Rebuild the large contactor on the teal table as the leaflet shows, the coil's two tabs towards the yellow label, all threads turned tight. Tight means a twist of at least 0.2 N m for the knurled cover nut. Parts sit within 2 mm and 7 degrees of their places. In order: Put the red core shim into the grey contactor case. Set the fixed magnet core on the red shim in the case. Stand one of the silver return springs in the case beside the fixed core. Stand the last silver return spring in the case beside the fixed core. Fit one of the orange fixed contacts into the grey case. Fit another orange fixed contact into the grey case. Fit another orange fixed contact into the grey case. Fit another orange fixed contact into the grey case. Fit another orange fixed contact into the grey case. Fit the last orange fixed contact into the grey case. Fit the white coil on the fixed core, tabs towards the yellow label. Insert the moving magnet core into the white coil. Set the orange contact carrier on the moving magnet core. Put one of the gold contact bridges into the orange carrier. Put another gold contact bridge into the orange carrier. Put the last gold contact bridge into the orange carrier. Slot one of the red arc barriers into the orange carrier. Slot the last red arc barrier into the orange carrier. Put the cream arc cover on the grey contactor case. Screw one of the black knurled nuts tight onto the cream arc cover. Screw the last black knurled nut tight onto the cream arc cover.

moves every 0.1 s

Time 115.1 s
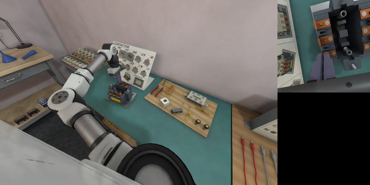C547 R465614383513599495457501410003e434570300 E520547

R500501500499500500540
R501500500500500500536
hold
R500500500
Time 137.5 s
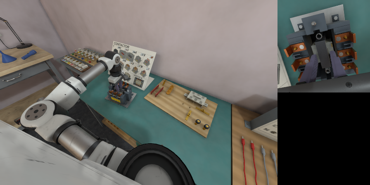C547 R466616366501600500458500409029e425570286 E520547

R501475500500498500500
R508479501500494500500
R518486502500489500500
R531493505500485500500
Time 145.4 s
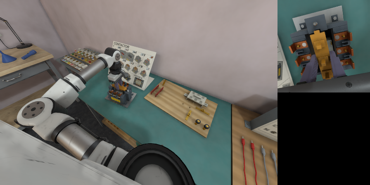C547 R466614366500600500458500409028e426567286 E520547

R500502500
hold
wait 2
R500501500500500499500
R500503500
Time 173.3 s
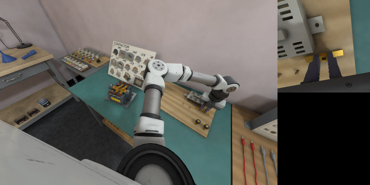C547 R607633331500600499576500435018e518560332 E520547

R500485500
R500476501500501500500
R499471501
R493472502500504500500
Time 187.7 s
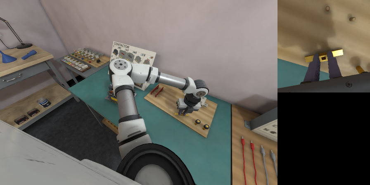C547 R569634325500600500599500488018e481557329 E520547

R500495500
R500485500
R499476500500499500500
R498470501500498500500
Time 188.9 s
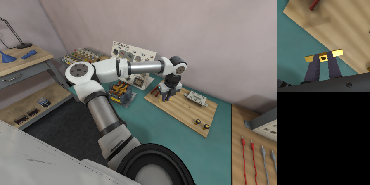C547 R538610337500600500597500526018e453551313 E520547

R447492522500485501500
R447493521500485500500
R448495521500485500500
R448495521500485500500
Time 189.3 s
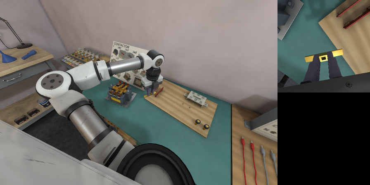C547 R515608347501600500588499547018e439552301 E520547

R447495521500485500500
R447496521500485501500
R447497521500485501500e486505481
R447497522500485501500e488505483
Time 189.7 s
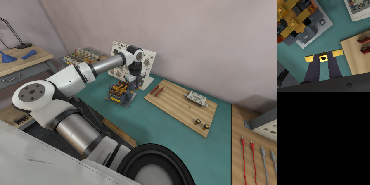C547 R493606356501600500576500565018e431553291 E520547

R447497522500484500500
R448497521500484500500
R451499519500485501500
R456501518500486501500
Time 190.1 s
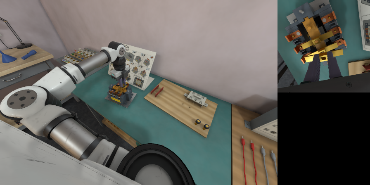C547 R471605364501600499559500581018e428554286 E520547

R462501515501488501500
R469503512501489500500
R478505509500491500500
R487506506500493500500
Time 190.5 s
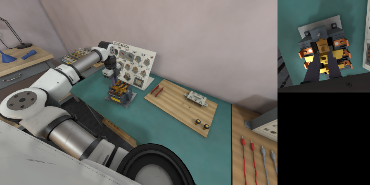C547 R459607369501600500546500589018e428555285 E520547

R494505503500495501500
hold
hold
hold
R500501500
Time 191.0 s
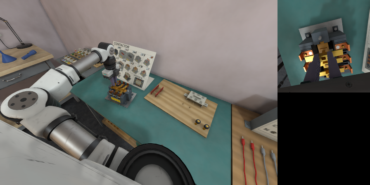C547 R458608370500600500543500590018e428555285 E520547

R500502500501500499500
R500503500
R500503500
hold
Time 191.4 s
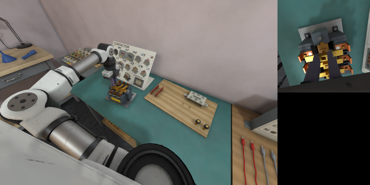C547 R458609370501600501543499590018e427556285 E520547

R501502500
R501502500
R500504500
R500505500
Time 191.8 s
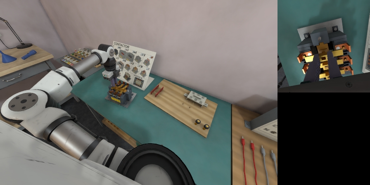C547 R458610370501600500543499590018e427556285 E520547

R500505500
R500505500
R500505500
R500505500
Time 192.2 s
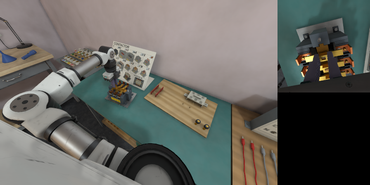C547 R458612370501600501543499590018e427558285 E520547

R500504500
hold
hold
R500501500500500500510
R500501500500500500505
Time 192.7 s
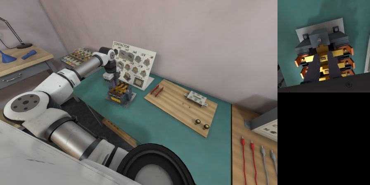C547 R458613370501600501543499590018e427558285 E520547

hold
hold
hold
hold
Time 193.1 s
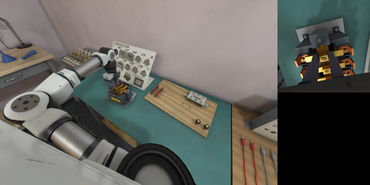C547 R458614370501600500543499590023e427558285 E520547

R500499500
R500492500500501500500
R502485500500502500500
R508485501500508500500
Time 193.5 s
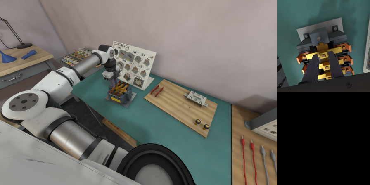C547 R459610370501600500544499590023e427557285 E520547

R516490502500515500500
R527496503500521500500
R536499503500524500500
R547501504500528500500
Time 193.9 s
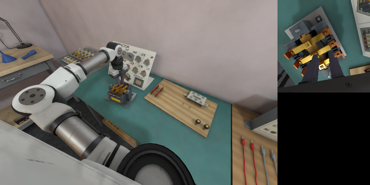C547 R472608371501600500571499570023e430556289 E520547

R554503504500531500500
R559504505500532500500
R561505505500533500500e523508533
R562506505500533500500
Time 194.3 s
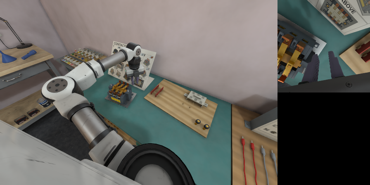C547 R497610373501600500596499529023e438558302 E520547

R562508505500533500500
R561509506500533500500
R559510505500532500500
R555510504500530500500
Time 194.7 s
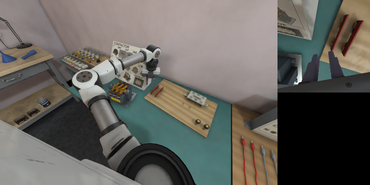C547 R522614375500600499598500482023e452561316 E520547

R550511504501528499500
R543512504501525499500
R536512503500522500500
R528513502500518500500
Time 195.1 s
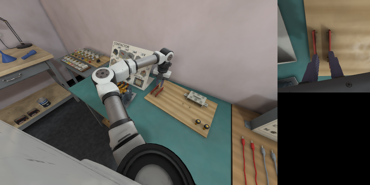C547 R540618376500600499586499448023e465564324 E520547

R520514502500515500500
R512513501500512500500
R507510500500508500500
R502506500500504499500
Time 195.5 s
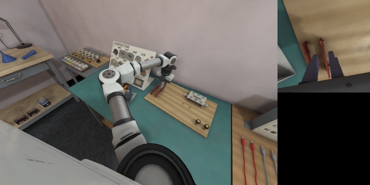C547 R545624376500600499577499436023e469567327 E520547

hold
hold
hold
R500504501501500500494
R500509501
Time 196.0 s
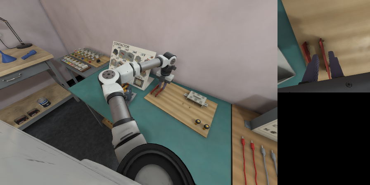C547 R545624377501600500576499435023e469568327 E520547

R500512500
R500512500
R500510500
R500507500
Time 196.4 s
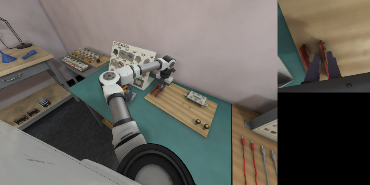C547 R545629377501600500576499435017e469570327 E520547

hold
R500501500
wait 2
R500500500500500501484
hold
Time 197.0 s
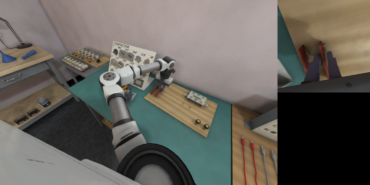C547 R545630377500600500576500435017e469570327 E520547

R500500500500500500500
hold
hold
hold
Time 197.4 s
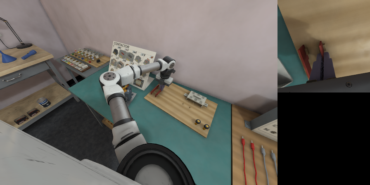C547 R545630377500600500576500435003e469570327 E520547

R500495500
R500486500
R499477500
R497473500500499500500
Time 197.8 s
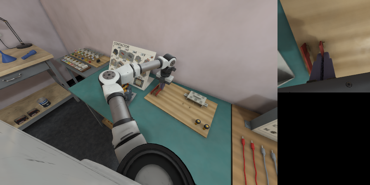C547 R545625377500600500576500435003e469568327 E520547

R488472500500498500500
R475473500500497500500
R462475498499496500500
R453478498499495500500e469493481
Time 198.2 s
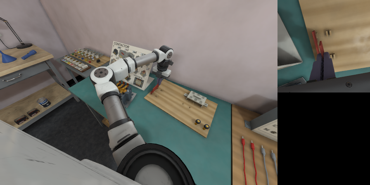C547 R535613376501600500579500438003e462562323 E520547

R449481498500495500500e467495478
R447484497500495500500e468494476
R446486497500496500500e470494475
R446488497499496501500e472497475
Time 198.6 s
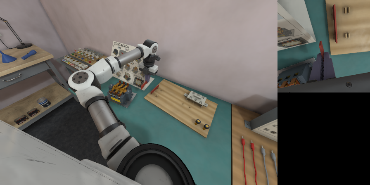C547 R513606375501600500583499444003e448560313 E520547

R446491497499495501500
R445494498500495500500
R444496498500495500500
R445498497500495500500
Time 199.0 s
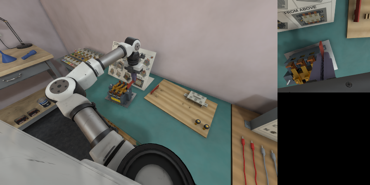C547 R489603374501600500587499450003e437560302 E520547

R449500497500496500500
R455502498500496500500
R463505499500496501500
R471507499500497501500
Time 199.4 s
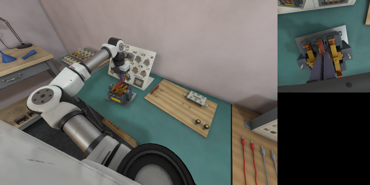C547 R470604374501600500590499456003e431561293 E520547

R481509499500498500500
R491512499
R498511500
R500506500
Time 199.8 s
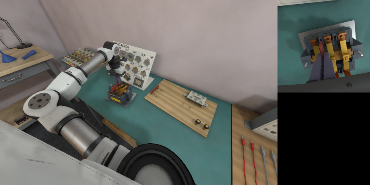C547 R465608373501600500590499457003e429563291 E520547

hold
hold
hold
hold
R501502501
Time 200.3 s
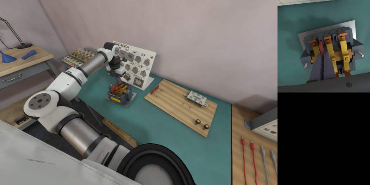C547 R465609373501600500590499457003e429563291 E520547

R501503501500499501500
R500503500
R500502500500500500500
R500502500
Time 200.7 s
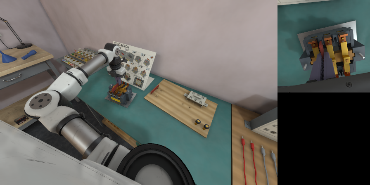C547 R465610374500600500591500458003e429564291 E520547

R500503500
R500503500
R500504500
R500505500
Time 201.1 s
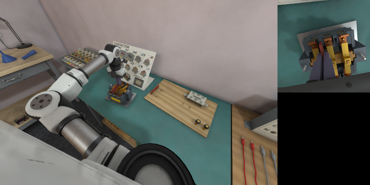C547 R465612374500600500591500458003e429564291 E520547

R500504500
R500503500
R500502500
hold
hold
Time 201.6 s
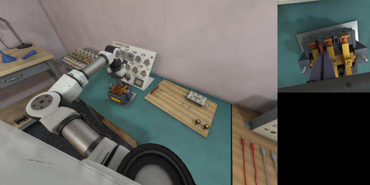C547 R465613374500600500591500458003e429565291 E520547

R500500500499500500513
hold
R500501500500500500500
hold
